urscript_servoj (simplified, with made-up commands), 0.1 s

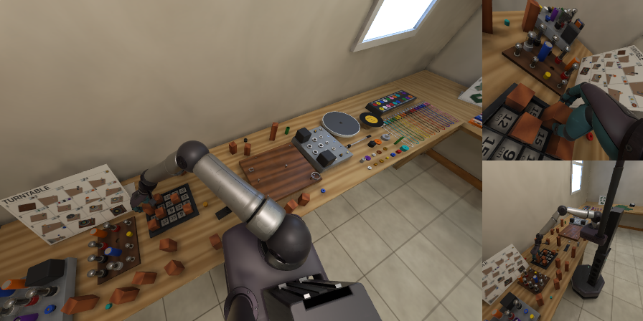R joints -38 79 23 57 22 29 -84, 406 558 91, 1 1 -100, -25 97 0, 35, tips 14 19 124, 24 69 125, 6 69 126, -10 42 56, -22 42 50. Torso joints 850. Base. Camera 13 141 925, 56 -13 -82, -23 -97 0
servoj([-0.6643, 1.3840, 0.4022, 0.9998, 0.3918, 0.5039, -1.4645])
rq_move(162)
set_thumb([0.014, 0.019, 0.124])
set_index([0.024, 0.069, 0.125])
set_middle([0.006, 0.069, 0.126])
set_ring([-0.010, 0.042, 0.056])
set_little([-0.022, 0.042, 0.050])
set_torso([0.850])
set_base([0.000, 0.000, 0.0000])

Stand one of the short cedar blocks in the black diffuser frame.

servoj([-0.6655, 1.3819, 0.4010, 1.0007, 0.3917, 0.5042, -1.4625])
rq_move(156)
set_thumb([0.014, 0.017, 0.124])
set_index([0.024, 0.071, 0.125])
set_middle([0.006, 0.071, 0.126])
set_ring([-0.011, 0.042, 0.057])
set_little([-0.021, 0.042, 0.050])
set_base([0.000, 0.000, -0.0001])
